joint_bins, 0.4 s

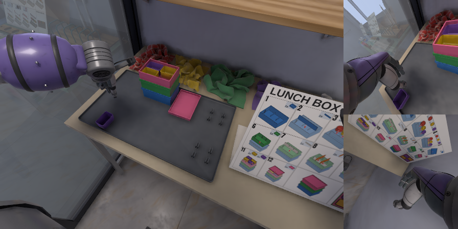R joints -13 147 23 132 114 -78 71, 261 -273 281, -79 -26 -55, 60 -48 -64, 46, tips 15 16 124, 21 78 125, 4 78 125, -12 79 122. L joints 75 75 -73 115 40 -84 105, 435 405 125, -3 -4 -100, -52 -85 5, 18, tips 15 -30 125, 24 -64 125, 7 -64 125, -10 -40 66. Torso joints 468. Base. Head 24 54. Camera 135 30 567, 54 24 -81, 41 -91 0

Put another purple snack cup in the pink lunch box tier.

128 128 128 128 128 128 128 122 128 128 128 128 128 128 128 128 128 128 128 128 109 135 126 130 130 117 185 49 128 128 128 128 128 128 128 128 128 128 128 128 128 128 128 128 128 128
